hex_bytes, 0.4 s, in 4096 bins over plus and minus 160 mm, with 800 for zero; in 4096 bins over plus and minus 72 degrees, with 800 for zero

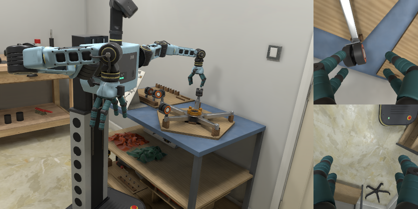R -137 338 849, 0 100 0, 46 0 89, 112, tips 19 -66 131, 19 66 131, -19 66 131, -19 -66 131. L 324 441 1907, 3 100 4, -89 0 46, 68, tips 18 42 131, 19 -42 131, -19 -42 131, -19 42 131. Base. Camera 1398, 2 31 95, 100 -7 0

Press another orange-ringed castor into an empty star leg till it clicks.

80B7FC7FE80080080000080080080080080080080080080080080080096FAFB95080581EB5763A800800800800800800800800800800800800800800800
